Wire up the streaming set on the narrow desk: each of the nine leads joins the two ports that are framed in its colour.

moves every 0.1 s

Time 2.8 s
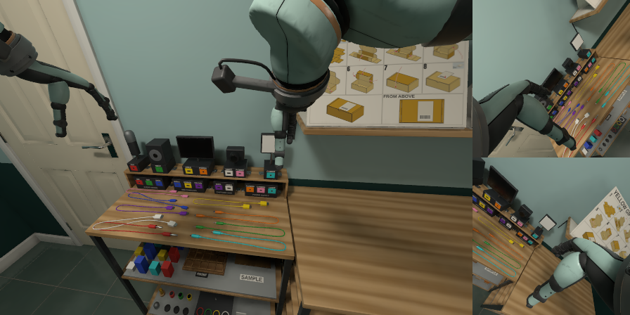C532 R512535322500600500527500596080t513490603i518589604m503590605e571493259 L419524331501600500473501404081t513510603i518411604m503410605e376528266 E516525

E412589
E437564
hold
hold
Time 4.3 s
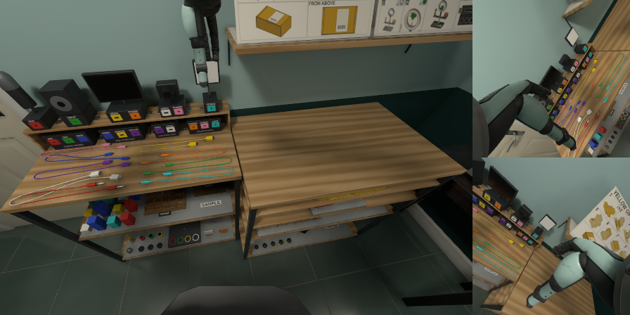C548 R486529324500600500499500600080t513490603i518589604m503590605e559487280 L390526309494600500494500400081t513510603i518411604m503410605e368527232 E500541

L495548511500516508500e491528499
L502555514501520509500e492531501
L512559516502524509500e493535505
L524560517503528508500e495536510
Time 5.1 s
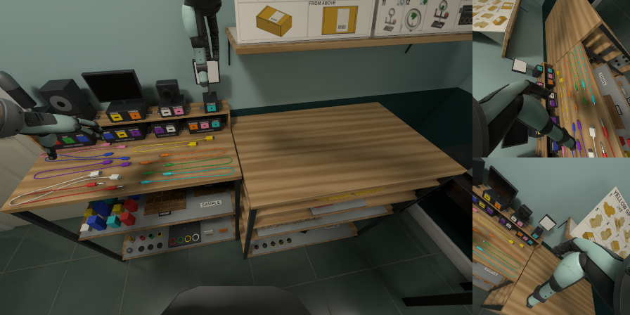C548 R486529324500600500499500600080t513490603i518589604m503590605e560487280 L405574323476595521429498430081t513510603i518411604m503410605e365554239 E500541

L549527502508526503500e505522518
L540519500506520502500e505516516
L529511498505514501500e504512511
L516504498503508500500e502507505
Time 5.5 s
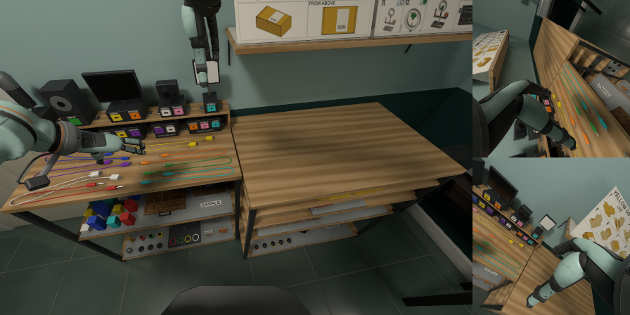C548 R486529324500600500499500600080t513490603i518589604m503590605e559487280 L424585325482590538409499458081t513510603i518411604m503410605e366561246 E500541

L505500499
hold
hold
hold
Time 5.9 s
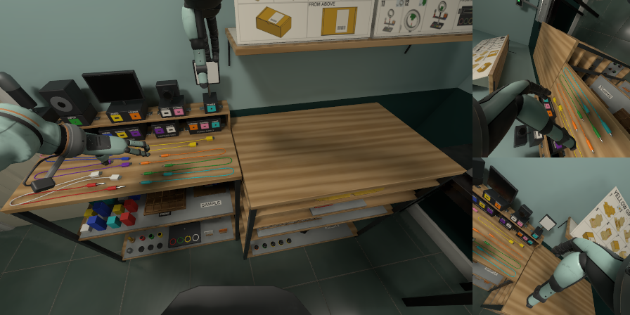C548 R486529324500600500499500600080t513490603i518589604m503590605e559487280 L427586326484590541407500463081t513510603i518411604m503410605e366562247 E500541

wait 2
L501497498
L502496497
hold
L501498499
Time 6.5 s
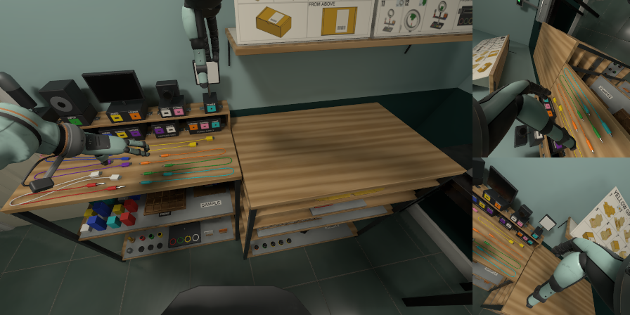C548 R486529324500600500499500600080t513490603i518589604m503590605e559487280 L427586325484590541407500462081t513510603i518411604m503410605e366562246 E500541

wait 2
Rm500499500
Ri498500500m500484499
Ri496500500m500463488
Ri496500500m501452468
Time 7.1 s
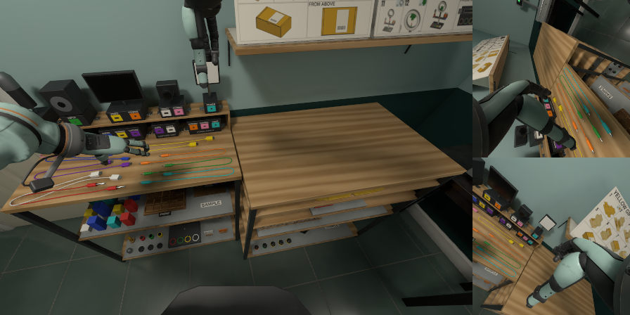C548 R486529324500600500499500600074t513490603i515589604m503564600e559487280 L427586325484590541407500462081t513510603i518411604m503410605e366562246 E500541

Ri497500500m502463463
Rm502482472
Rm501495487
Rm500498494
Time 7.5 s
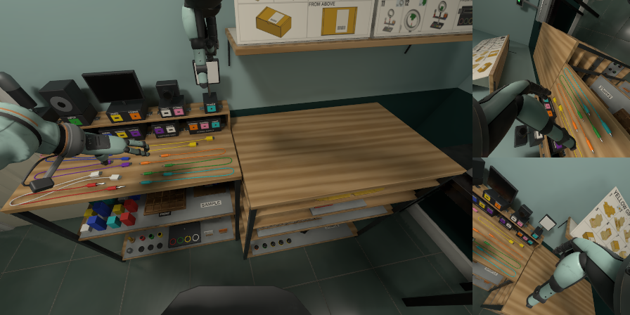C548 R486529324500600500499500600060t513489603i513589604m505537567e559487280 L427586325484590541407500462081t513510603i518411604m503410605e366562246 E500541

Rm500500496
R501499498m500500497
R498501498499500503500
R493504496497500506500m500500499e500503503
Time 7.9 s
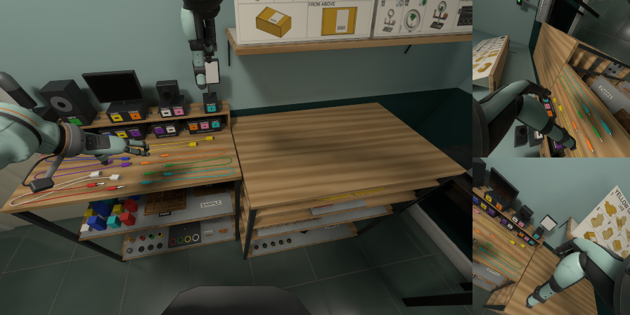C548 R485530324497600498499502600060t513489603i513589604m505536563e559487281 L427586325484590541407500462081t513510603i518411604m503410605e366562247 E500541

R489507495494501510500e500504504
R484510492491502515500e501506506
R478511490488503520500e503508508
R473511487484505524500e503510511
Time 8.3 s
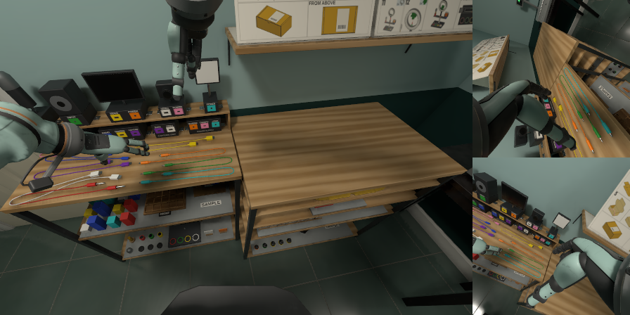C548 R475535320473595484501517599060t513489603i513589604m505536563e560489283 L427585325484590541407500462081t513510603i518411604m503410605e366561246 E500541

R470508484480508528500e504512512
R467504482475511532500e505514513
R465499482470514536500e506517515
R465490484464518538500e507518515
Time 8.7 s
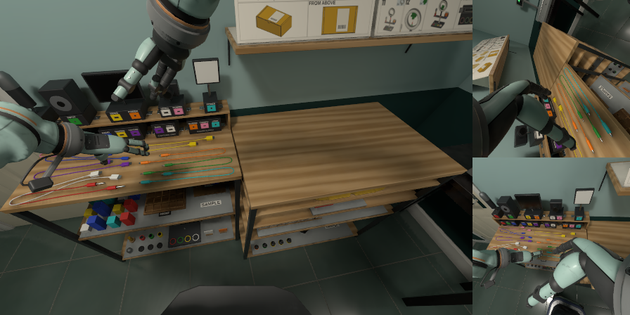C548 R459535312429559461500555583060t513489603i513589604m505536563e562494288 L427585325484590541407500462081t513510603i518411604m503410605e366561246 E500541

R468482490458522539500e507520516
R473475498452525541500e508521516
R480470510445529541500e509523516
R491469525440531541500e508525516
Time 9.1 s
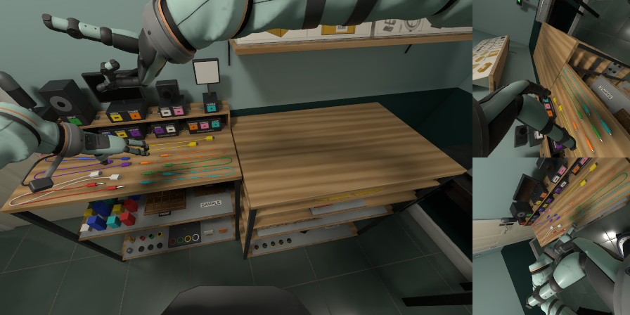C548 R446522314403481483477594526060t513489603i513589604m505536563e565502294 L427585325484590541407500462081t513510603i518411604m503410605e366561246 E500541

R502475539436533541500
R515485552433534541500
R528500560432535541500
R539518562432537540500e510529512
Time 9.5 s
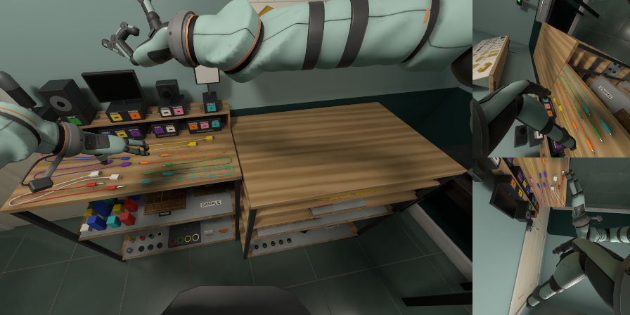C548 R455518341440456567423556468060t513489603i513589604m505536563e569514300 L427585325484590541407500462081t513510603i518411604m503410605e366561246 E500541

R548536559434538540500e508527510
R556551551438540539500e509528509
R562563540442543537500e509529508
R565571527447545535500e509527506
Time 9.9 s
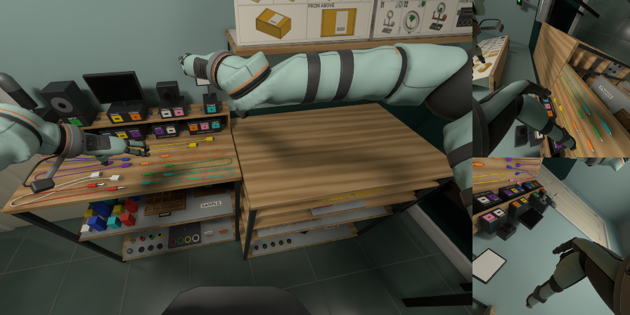C548 R481544363504523597401485507060t513489603i513589604m505536563e574526304 L427586325484590541407500462081t513510603i518411604m503410605e366562246 E500541

R566574514454547532500e509528505
R565569501461547527500e511527503
R561563490467546522500e510525502
R556556484473544518500e509523501
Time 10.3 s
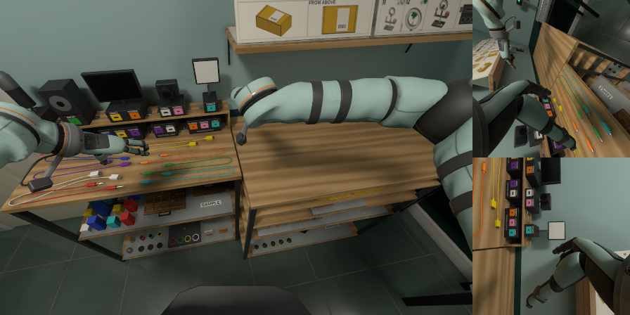C548 R509575361537577552440477577060t513489603i513589604m505536563e579537304 L427585325484590541407500462081t513510603i518411604m503410605e366561246 E500541

R550547480479540513500e508522500
R545538479484536509500e508520499
R539531479487532506500e508518498
R533525480490527503500e504516499
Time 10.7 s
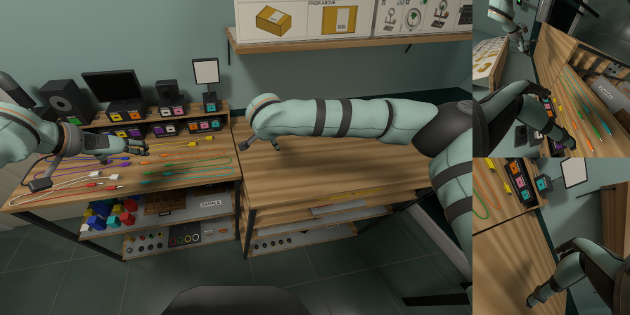C548 R527592352543590512488492599060t513489603i513589604m505536563e583546304 L427585325484590541407500462081t513510603i518411604m503410605e366561246 E500541

R527520483493523501500e504514499
R522515485495518500500e503512499
R517510488496513500500e502509499
R513507491497510499500e502507499
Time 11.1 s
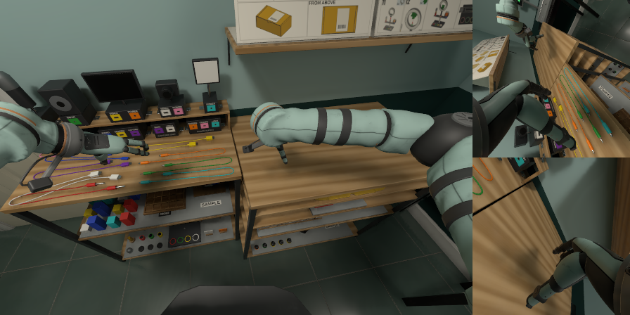C548 R536599345543590495513499599060t513489603i513589604m505536563e585550303 L426585325484590541407500462081t513510603i518411604m503410605e366561246 E500541

R509503495499506499500e500505500
R504501497
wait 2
R501498499
hold
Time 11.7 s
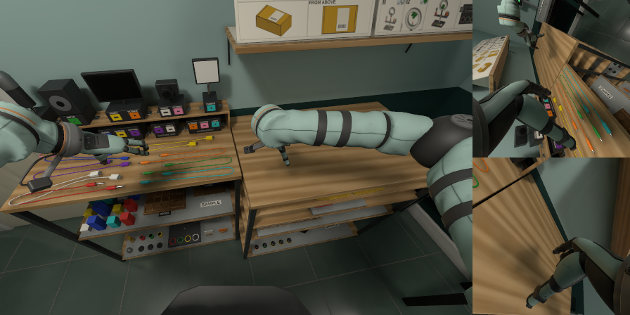C548 R537599345543590493516500599060t513489603i513589604m505536563e586551303 L427585325484590541407500462081t513510603i518411604m503410605e366561246 E500541

hold
R502497498
hold
hold
hold
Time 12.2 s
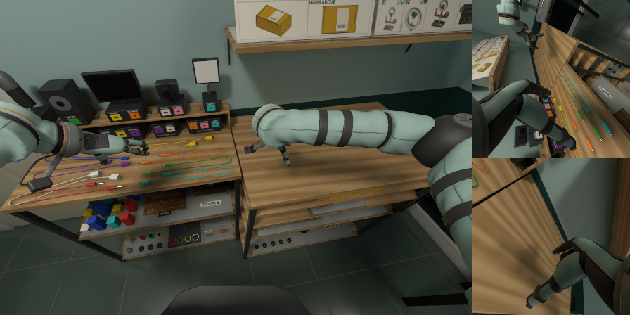C548 R537599344543590493516500599060t513489603i513589604m505536563e586551303 L426585325484590541407500462081t513510603i518411604m503410605e366561246 E500541

R501506499t500505501i500496501
R501513498499501500500t500509500i499491499
R501517498t500511496i500488495
R501516499t500513489i500486487
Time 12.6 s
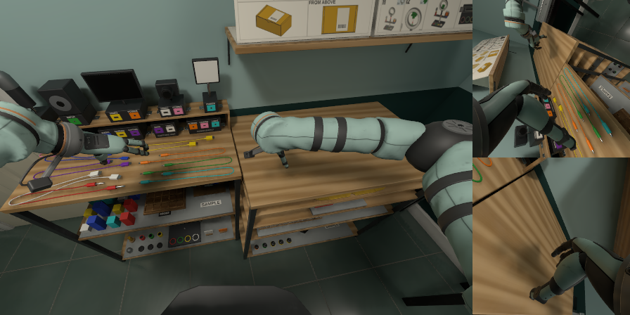C548 R537605344544590492517501599044t513500602i513577602m505536563e586554303 L427585325484590541407500462081t513510603i518411604m503410605e366561246 E500541

R501513498t500512487i500489488
R501509498t500511490i500490492
R501504499t501511495i501490497
Rt501510498i501490499
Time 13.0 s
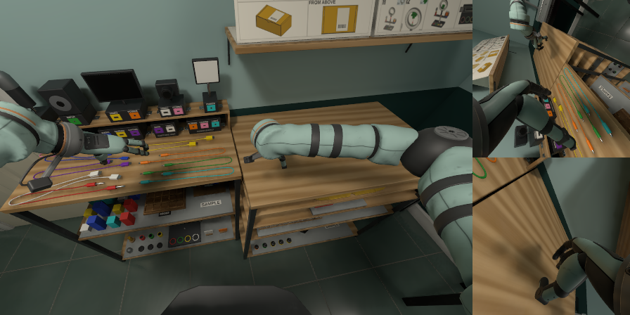C548 R537609344544590492517501599023t514514591i513563592m505536563e585557303 L427585325484590541407500462081t513510603i518411604m503410605e366561246 E500541

Rt501505499i501495500
Ri501495500
hold
B500501500
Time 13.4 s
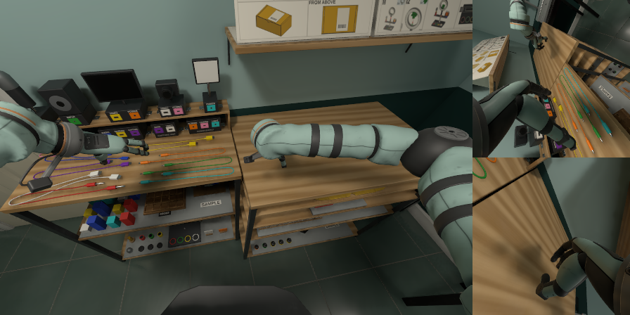C548 R537609344544590492517501599017t514517590i515557591m505536563e585557303 L426585325484590541407500462081t513510603i518411604m503410605e366561246 E500541

Rt500503500i500499500 B501505501
Rt500504500 B503513503
R498499499t500504500 B504521505
R496499500500500500500t500502499i500497499m500500499 B506529507
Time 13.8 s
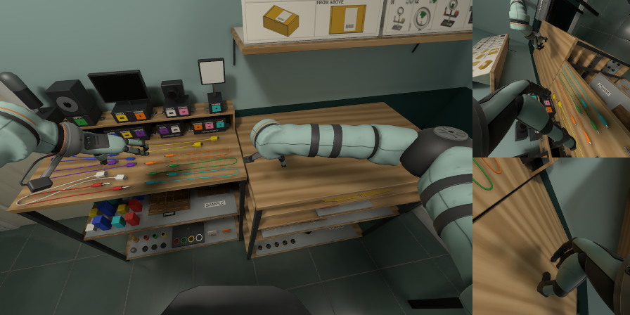C548 R537609344543590492517501599013t514521590i515557591m505536563e586557302 L426585325483590541407500462081t513510603i518411604m503410605e366561246 E500541

R496498499t500499500i499500500m500501500 B508537508
Rt500500501i500501500m500501500 B509544509
Rt500501501m500500501 B509550511
Rt500501500 B510555513
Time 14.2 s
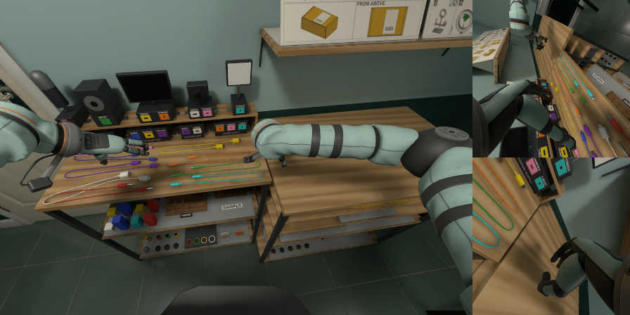C548 R537609344543590492517501599013t514521591i514557591m505537563e588557301 L426585325483590541407500462081t513510603i518411604m503410605e368561246 E500541

B512560513
B513564514
B513566515
B513568515
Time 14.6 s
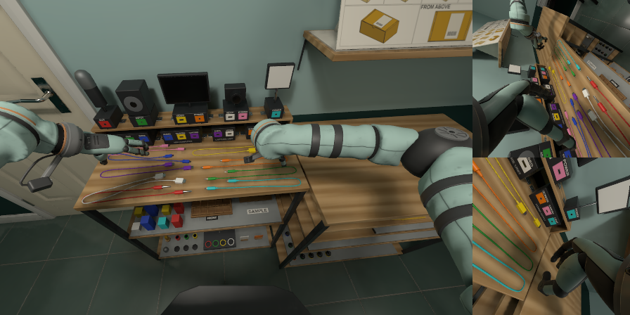C548 R537609344543590492517501599012t514522590i514557591m505537563e590557301 L426585325484590541407500462081t513510603i518411604m503410605e370561246 E500541

B513569515
B513568515
B512567515
B512565515
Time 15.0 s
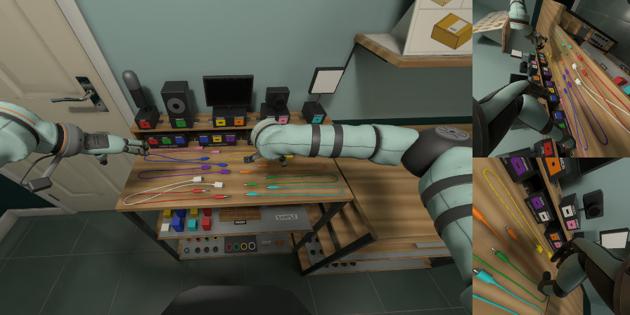C548 R537609344543590492517501599012t514522590i514557591m505537563e590557301 L427585325484590541407500462081t513510603i518411604m503410605e370561246 E500541

B512561514
B512557513
B510552512
B509547510
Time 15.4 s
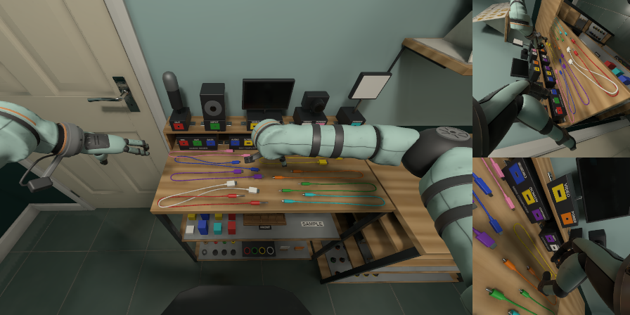C548 R538609344543590492517501599012t514522590i514557591m505537563e587557302 L427585325484590541407500462081t513510603i518411604m503410605e367561246 E500541

B508540509
R502498498 B507533508
B505525506
B503517503
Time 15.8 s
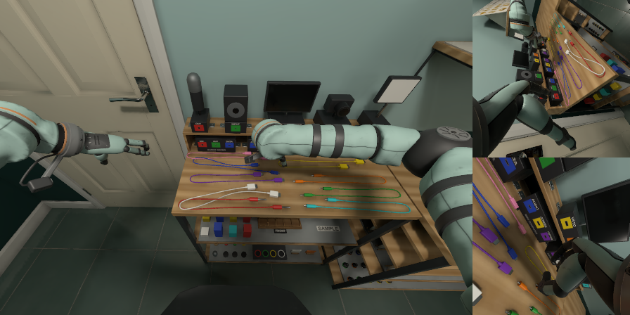C548 R538609344543590492517501599012t514522590i514557591m505537563e588557302 L427585325484590541407500462081t513510603i518411604m503410605e368561246 E500541

B502509502
hold
hold
hold
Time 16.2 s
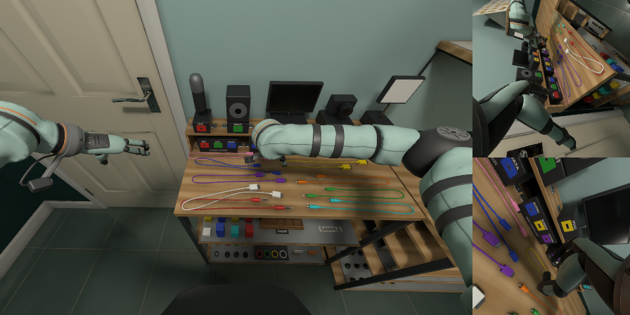C548 R538609344543590492517501599012t514522590i514557591m505537563e586557302 L427585325484590541407500462081t513510603i518411604m503410605e366561246 E500541

hold
hold
hold
hold
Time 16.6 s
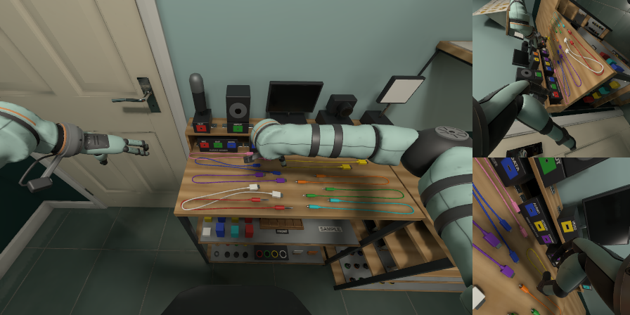C548 R537609344543590492517501599012t514522590i514557591m505537563e586557302 L427585325484590541407500462081t513510603i518411604m503410605e366561246 E500541

hold
R501507501
R500516504
R500521506
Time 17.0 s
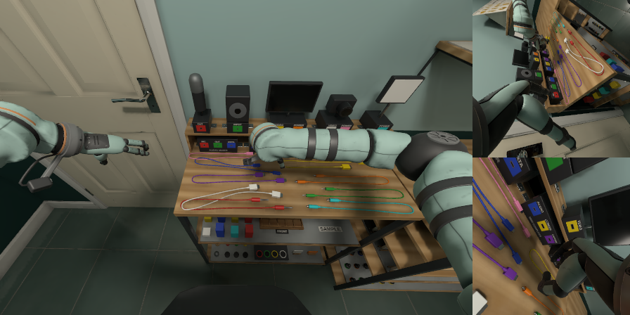C548 R537614346543590492517501599012t514522590i514557591m505537563e585560303 L426585325484590541407500462081t513510603i518411604m503410605e366561246 E500541

R500524506
R500523505
R500520504501501500500
R501514503
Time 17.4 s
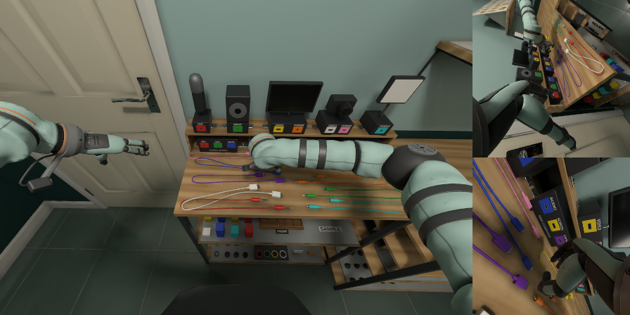C548 R537624348543590492518501598012t514522590i514557591m505537563e582567302 L427585325484590541407500462081t513510603i518411604m503410605e366561246 E500541

R500509502
R501504501
hold
R501499499
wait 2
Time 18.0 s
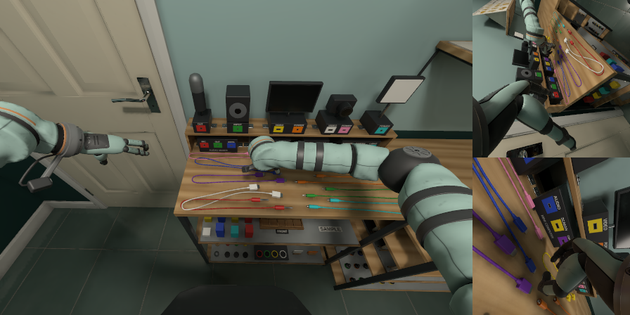C548 R537626349543590492518500598012t514522590i514557591m505537563e582568302 L427585325484590541407500462081t513510603i518411604m503410605e366561246 E500541

hold
R499505499500499501500
R498512500
R498516500
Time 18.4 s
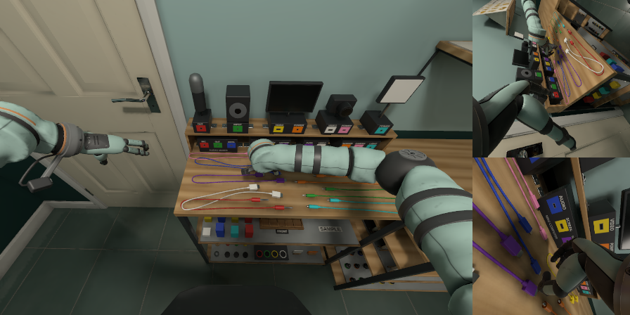C548 R536629349543590492517500598012t514522590i514557591m505537563e581570302 L427585325484590541407500462081t513510603i518411604m503410605e366561246 E500541

R498516500
R499513500
R500509499
R501504499
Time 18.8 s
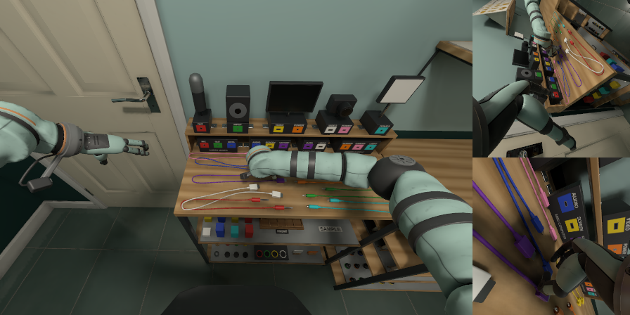C548 R535635349543590492517500599012t514522590i514557591m505537563e579574301 L427585325484590541407500462081t513510603i518411604m503410605e366561246 E500541

hold
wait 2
R501500499
hold
R501501498
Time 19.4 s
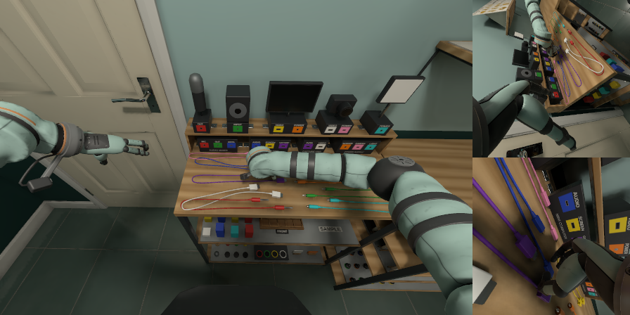C548 R535636350543590492517500599012t514522590i514557591m505537563e579574301 L427585325484590541407500462081t513510603i518411604m503410605e366561246 E500541

R501501498
R501501499
R501501499
R501501499i500499500
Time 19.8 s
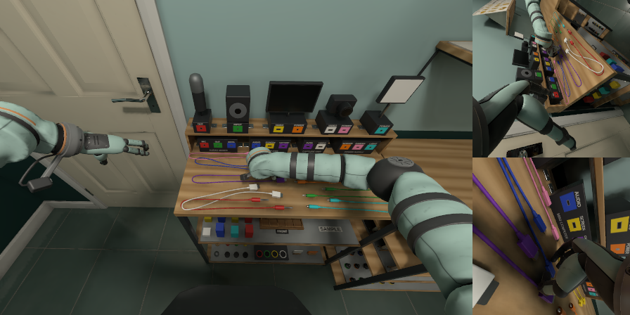C548 R535637350543590492517500599012t514522590i514557591m505537563e579575301 L427585325484590541407500462081t513510603i518411604m503410605e366561246 E500541

R501502499
R501499499
hold
Ri500500501
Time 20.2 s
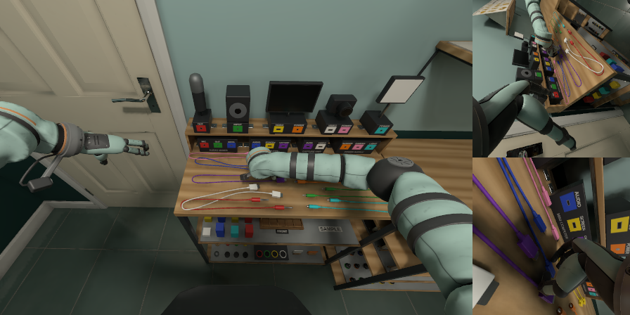C548 R535637350543590492517500598012t514522590i514557591m505537563e579575301 L427585325484590541407500462081t513510603i518411604m503410605e366561246 E500541

hold
Rt501501501
hold
hold
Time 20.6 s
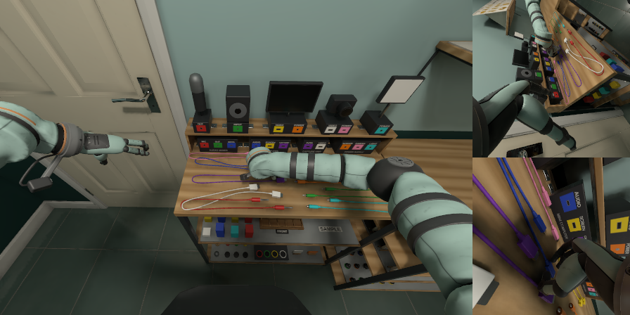C548 R535637350543590492517500599012t514522591i514557592m505537563e579575301 L427585325484590541407500462081t513510603i518411604m503410605e366561246 E500541

hold
R501501499i500499501
Rt500505500i500495500
hold
Ri501495500
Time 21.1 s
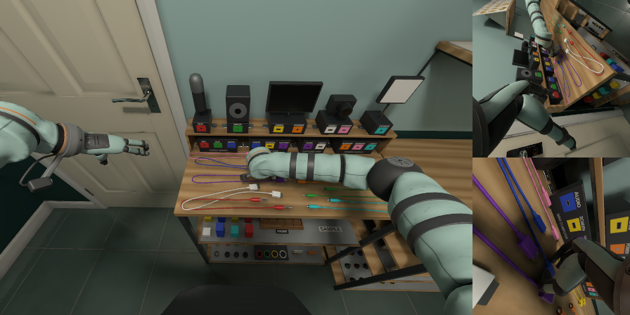C548 R535637350543590492517500599007t514525591i515554592m505536563e579575301 L427585325484590541407500462081t513510603i518411604m503410605e366561246 E500541

Ri501495500
Ri501495500
Rt501501499
Rt501498499i500499500m500500499
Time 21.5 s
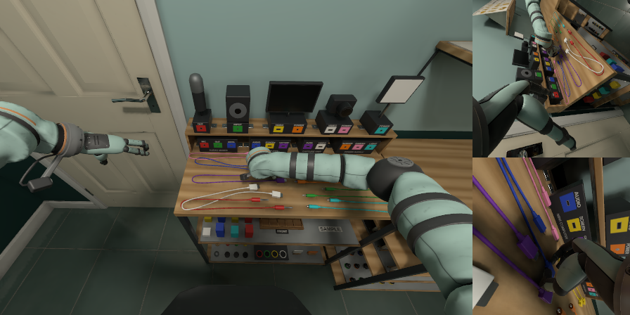C548 R535637350543590492517500599004t514527591i515550591m505536563e579575301 L427585325484590541407500462081t513510603i518411604m503410605e366561246 E500541

Rt501501499i500498499m500500498
Rt501504498i501496498m500500497
Ri501495498
Rt501506498i501494498m500500497
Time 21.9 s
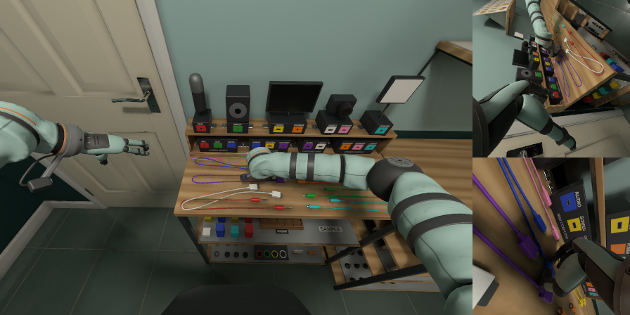C548 R535637350543590492517500599003t515527590i516549591m505537560e579575301 L427585325484590541407500462081t513510603i518411604m503410605e366561246 E500541

hold
Rt500506498m500500497
hold
Ri501494498m500500497
R501494498t501509496i501491496
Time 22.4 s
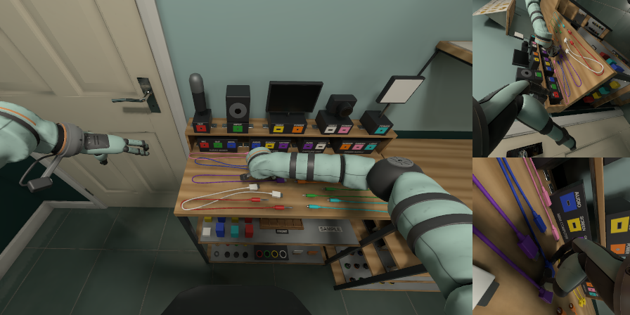C548 R535637350543590492517500599003t515527590i516549591m505537557e579575301 L427585325484590541407500462081t513510603i518411604m503410605e366561246 E500541

R501485498m500500498
R497475500501499500500i502492496m500500498
R491469500501497500500t500505498i501495498
R487470499500490500500m500501498
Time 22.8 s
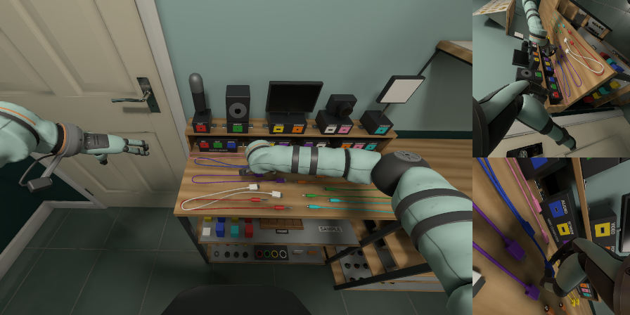C548 R533628350543590494515499599003t514527590i516549591m505537554e579571302 L426585325484590541407500462081t513510603i518411604m503410605e366561246 E500541

R487475499500482500500
R487478499500477500500
R485480499500476500500
R484481500500476500500
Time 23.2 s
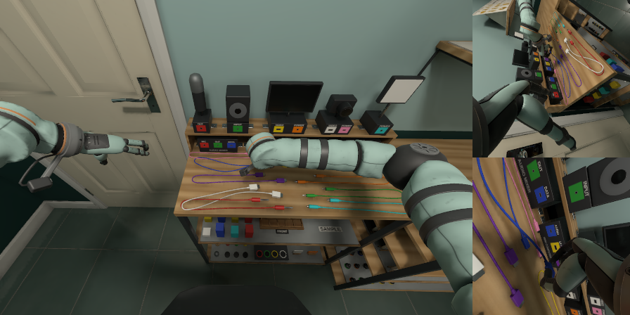C548 R528619350543590505488500599003t514527590i515549592m505538553e583566302 L427585325484590541407500462081t513510603i518411604m503410605e366561246 E500541

R484482500500475500500
R483483500500475500500t501505498
R481485500500476501500i501494497
R480489501500476501500
